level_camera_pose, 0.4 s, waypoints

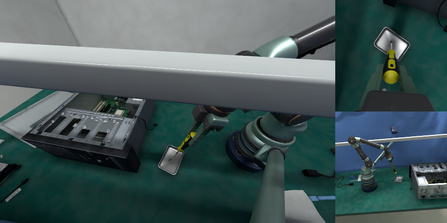R 76 317 179, -26 97 -3, -6 2 100, 25. Camera 1256, 0 74 68, 100 0 0
R519579295474597497494502600025

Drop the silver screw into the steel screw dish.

R520571295474597497494502600016
